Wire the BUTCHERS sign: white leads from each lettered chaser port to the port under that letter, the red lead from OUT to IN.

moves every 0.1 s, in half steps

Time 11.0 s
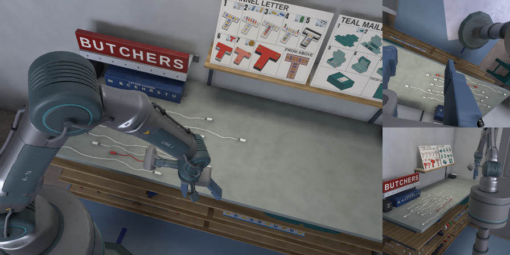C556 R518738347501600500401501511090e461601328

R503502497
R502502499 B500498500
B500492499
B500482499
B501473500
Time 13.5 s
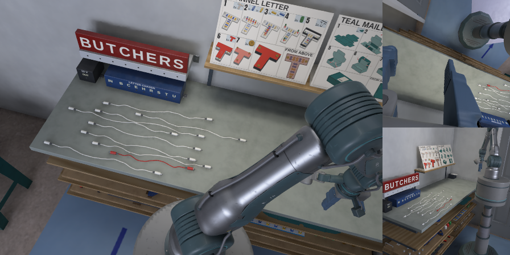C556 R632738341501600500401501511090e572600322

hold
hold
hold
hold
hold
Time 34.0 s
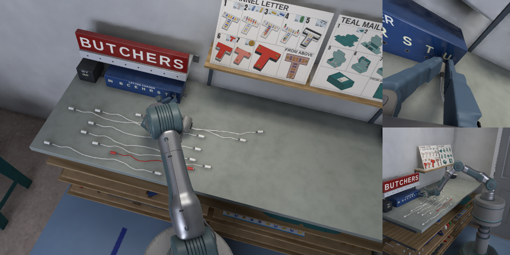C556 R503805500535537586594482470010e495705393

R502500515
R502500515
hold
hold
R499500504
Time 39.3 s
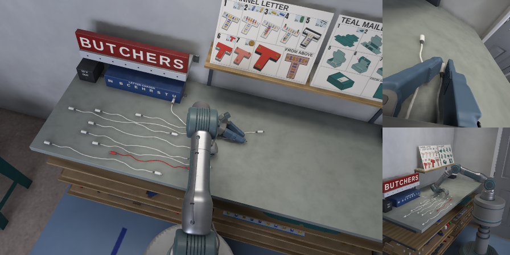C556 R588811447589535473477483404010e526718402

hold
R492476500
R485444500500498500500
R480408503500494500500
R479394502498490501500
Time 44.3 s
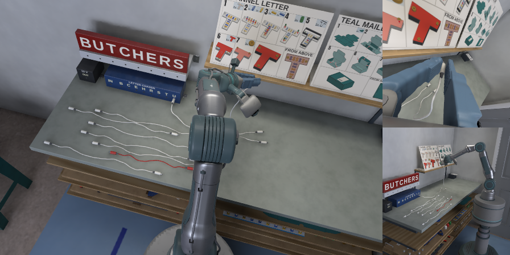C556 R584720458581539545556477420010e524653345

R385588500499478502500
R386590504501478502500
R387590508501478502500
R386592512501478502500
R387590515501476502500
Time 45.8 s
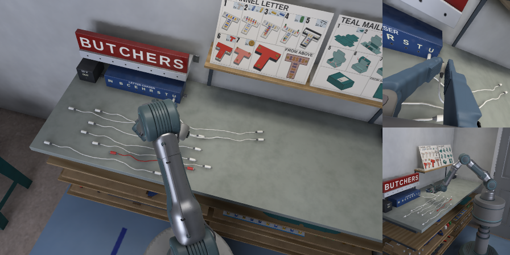C556 R501790480543538582590481461010e491687380

R437576571501484502500
R453564567501486502500
R474546559502490501500
R490530549502494501500
R497514530
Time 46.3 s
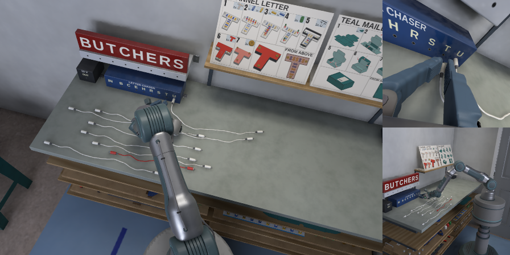C556 R491804494535537586594482469010e487704390

R500504513500498500500
hold
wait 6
R498500499
hold
hold
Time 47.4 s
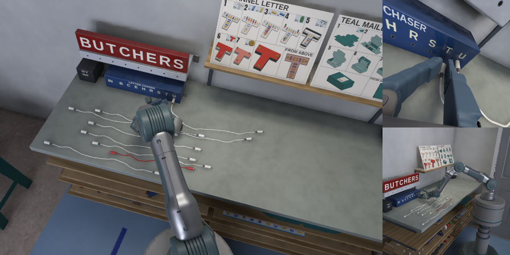C556 R491805497534537586594483470010e488705390

R500498506502496501500
R502496513502494499500
R504496516
R502500513
R501500511
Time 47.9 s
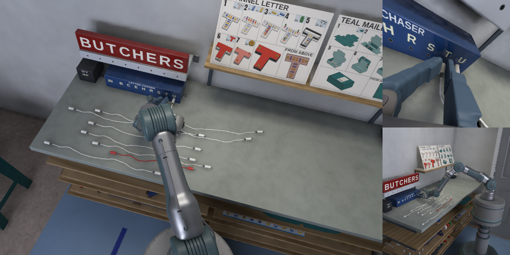C556 R492805500532536587595482473010e490705391

R501502511
R499500510
R500500508
R500500508
R501500511
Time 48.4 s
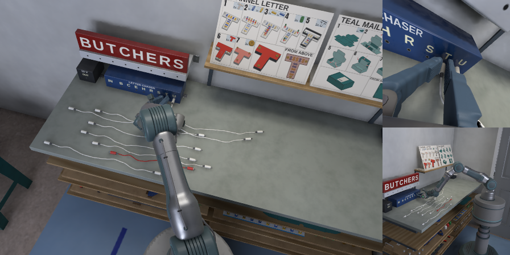C556 R493805502532537587595482473010e490706392

R500500513502498501500
R500500515
R501500517
R500500515
R500498513502500501500
hold
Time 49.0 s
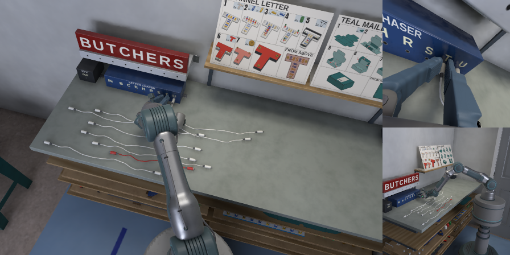C556 R493805503532537587595482473010e491707393

hold
R498498506
R496498499502500501510
R497498497502500501509
R497498497
hold
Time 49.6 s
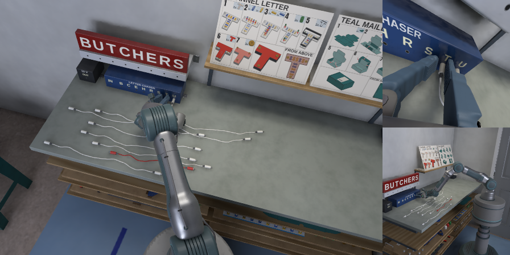C556 R493805503532537588595483473019e491707392

hold
hold
R494484486
R493468473
R489448459
R486444450
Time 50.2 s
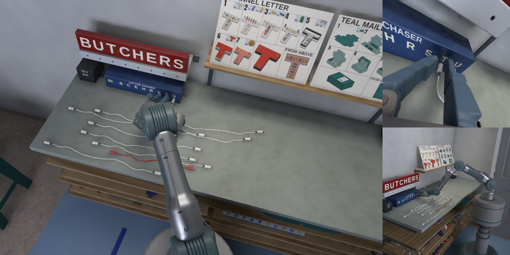C556 R492799499531536588595483473019e490701389

R482436441
R484438435
R486444435
R485454444
R491472466
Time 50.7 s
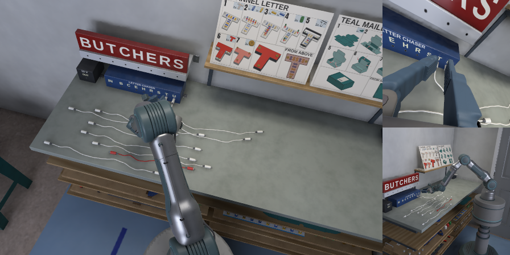C556 R489784484531536588595483474019e489684378

R496490486
R499502498
hold
hold
B500501500
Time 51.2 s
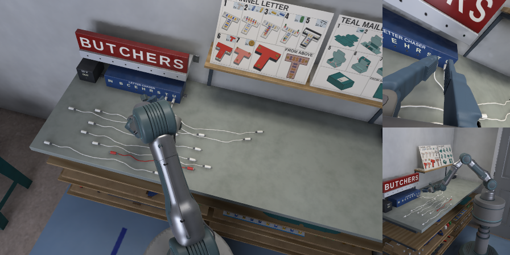C556 R488783482531537588595483473019e489683376

B501505500
B501511500
B502519500
B503525500
B504531500
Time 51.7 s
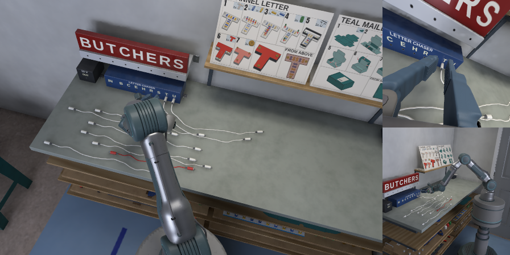C556 R480783484531536588595483473019e483683378

B505537500
B505543500
B506549499
B506554499
B507558500
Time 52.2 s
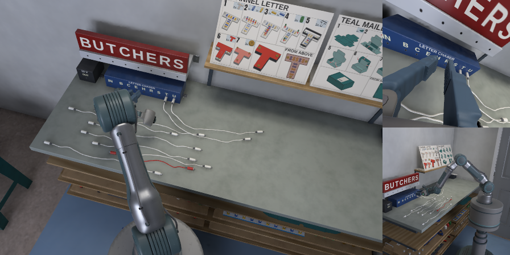C556 R457783490531537588595483473019e462682382

B507562500
B508566500
B508570500
B509573500
B509576500
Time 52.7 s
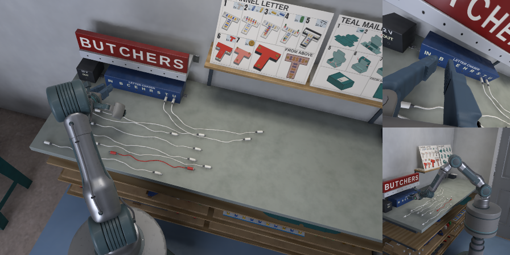C556 R423783497532536588595483473019e429682390

B510577500
B510579500
B509580500
B509580500
B509579500
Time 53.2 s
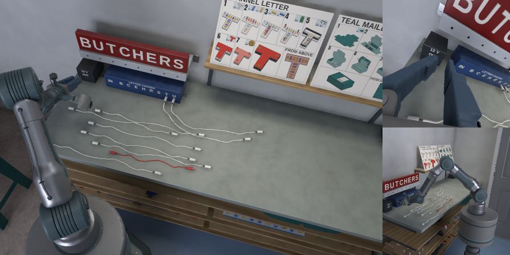C556 R385783507531536588595483473019e390682399

B510579500
B510578500
B509576500
B509573500
B508571500
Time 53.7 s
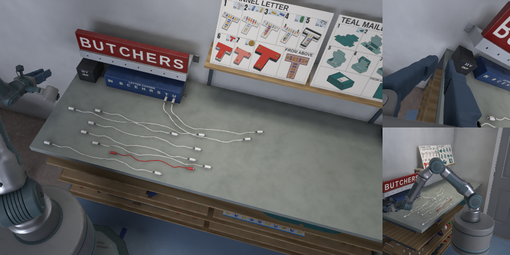C556 R348783515532536588595483473019e353682407

B508568500
B508564500
B507559500
B507555500
B506550500
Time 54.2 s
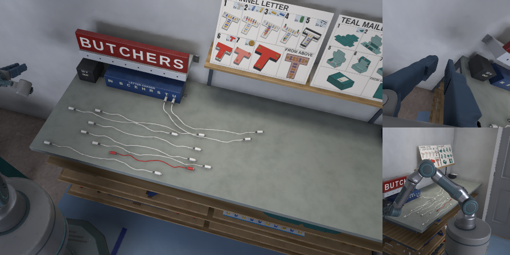C556 R318783522532536588595483473019e322682415

B506545500
B504539500
B504533500
B503526500
B503520500
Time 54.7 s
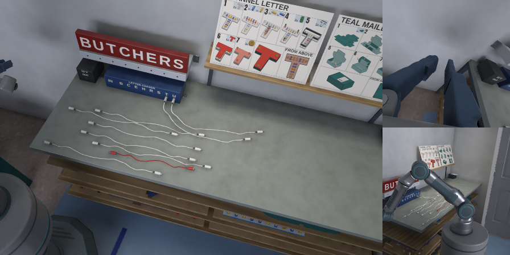C556 R302783526532536588595483473019e304682419

B501514500
B501508500
hold
hold
hold
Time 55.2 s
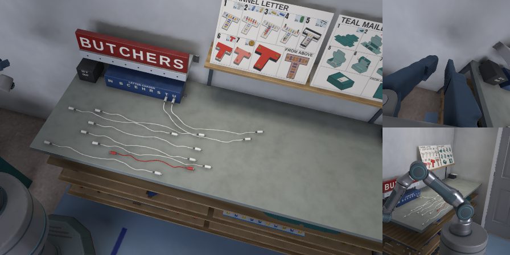C556 R298783527532536588595483473019e300682420

hold
R506500495
R522500482498504501500
R543498467497512503500
R557494454501524511500
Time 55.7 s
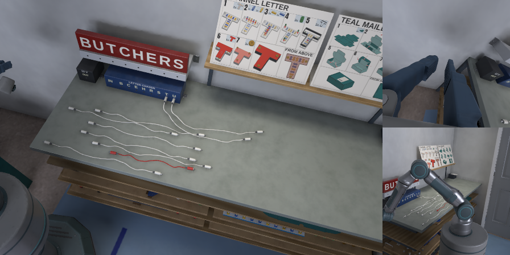C556 R302783524534538586594483470019e302680419

R561494447505536518500
R564494444508546523500
R566494445510552524500
R566496446512554524500
R563496450512554524500
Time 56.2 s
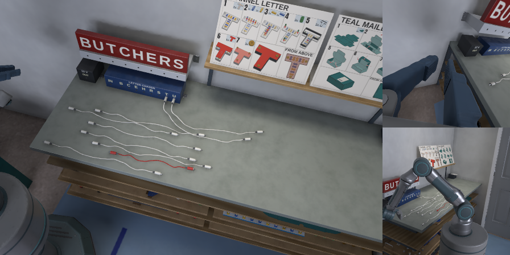C556 R319781510559541570575505434019e303676416

R560496453512554522500
R559496455514554523503
R557498456515554521500
R556500458515554521500
R553502461515554521500
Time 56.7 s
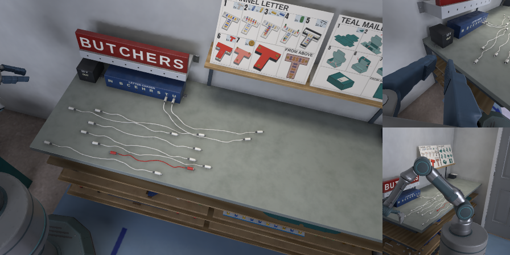C556 R333780500576548543535526410022e305676416

R551500463515552521500
R548500464515552519500
R548502464515554519500
R545502467513554519503
R544502469513554519500
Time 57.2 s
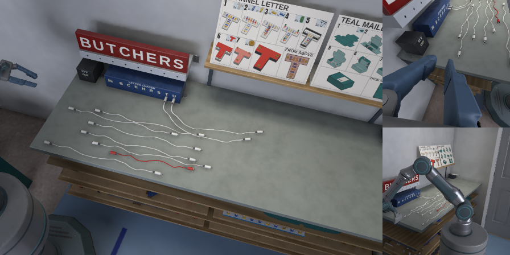C556 R345781492580558513486540409022e311676418

R544504469514554517500
R544506471514554517500
R541504473513554519500
R539504474513554519500
R539504474511554518500
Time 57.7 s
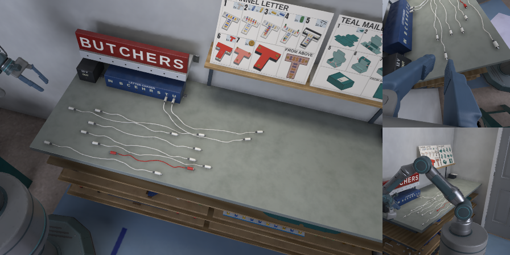C556 R355782485569570485441544432025e320676421

R538506476510554515500
R538506476509554517503
R538506478509554517500
R539506480509554517500
R537506482508554517500
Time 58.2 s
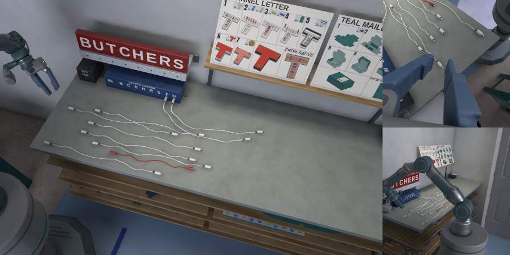C556 R364783480545581463411536471028e333678424

R537508482507554519500
R537508482507556519500
R538508484505556518500
R537508486505554518503
R537508488505554520500
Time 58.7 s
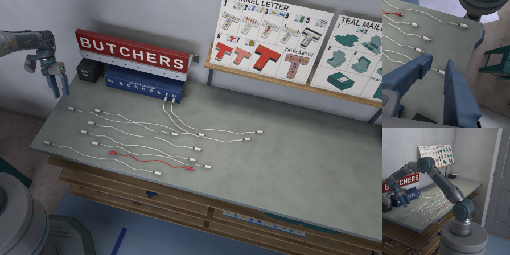C556 R373785477511588454404521518031e348681425

R537508488503554520500
R538508490502554521500
R538510490501554523500
R540510491501554523500
R542510493500552523503
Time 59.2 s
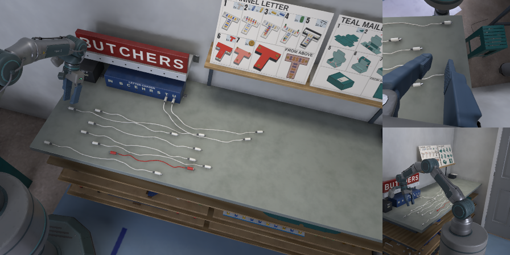C556 R382786475473587459421504561031e365686424

R541510495499552525503
R542512498500552527500
R544514500500552529500
R546514501500550529500
R549514504500548529500
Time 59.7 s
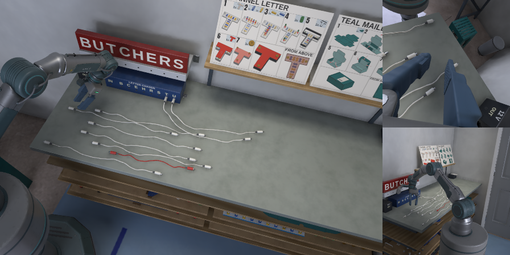C556 R392789475442578476452490587034e383695421

R548516506501548532500
R552520509501548534500
R553522510500548535503
R554526514502546536503
R552530515504542537500
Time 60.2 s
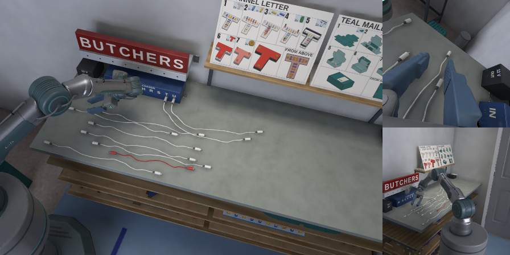C556 R405793478418557506495482598037e400710416

R535522510503526524500
R516510503
R500500500500502500500
hold
hold
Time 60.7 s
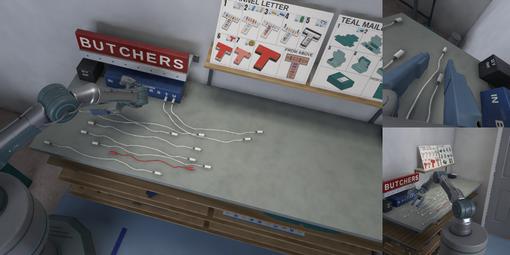C556 R409796479414548516508482598037e405717414

hold
hold
R513516506503510511500
R523530515504520522500
R521542514501520523500
R509534511501512517500
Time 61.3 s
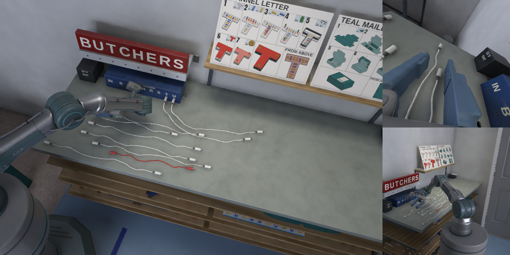C556 R412801482411538525519482596037e409726413

R500522506
hold
R499502498
hold
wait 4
R503502497
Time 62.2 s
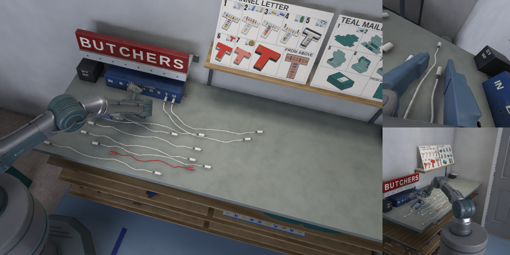C556 R412804483410535527522482596037e410730413

hold
hold
hold
R495512503499502502500
R489522507
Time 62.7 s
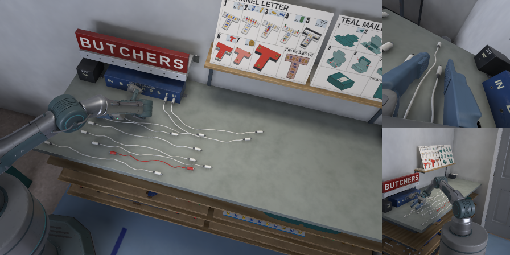C556 R411805483410535528523483596037e410730413

R488530507
R493526502
R498522499
R501516498
R501510498
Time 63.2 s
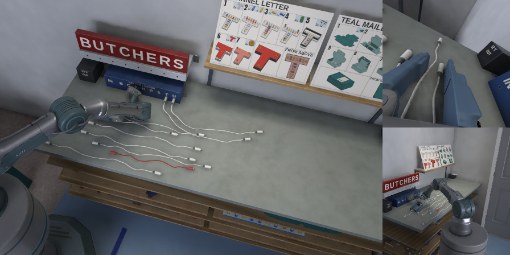C556 R410810484410534527523483596037e409734415

R501510498
R501512498501502498500
R501514498501502498463
R501514498
hold
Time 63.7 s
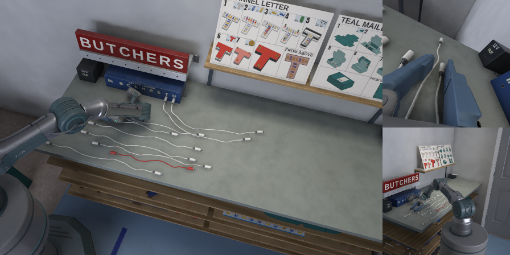C556 R410811484410535528524485596012e409734415

hold
hold
hold
hold
hold
R502496499
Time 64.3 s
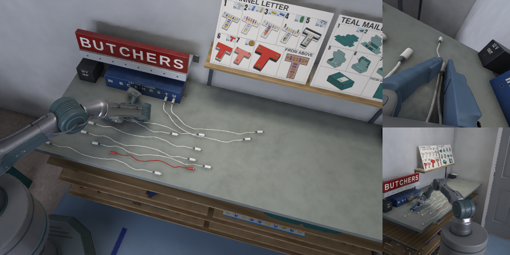C556 R410811484411535528523483596010e409735415

R504486499
R505474497
R506468495
R506468495
R506470495
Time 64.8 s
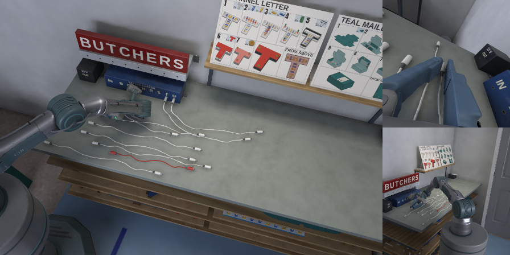C556 R411804484411535528524483596010e409730414

R503482497
hold
hold
R508480494502502501500
R517460491504508501500
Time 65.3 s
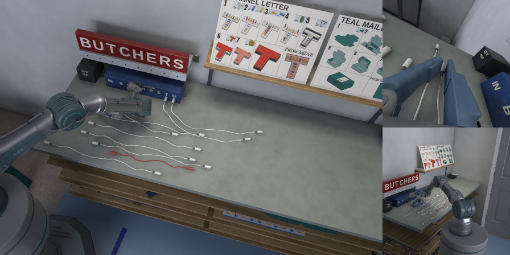C556 R412800483411535529525483595010e409727413

R527446485505520504500
R535454481504534507500
R549462475503546509500
R558470471503552511500
R567482472503554511500
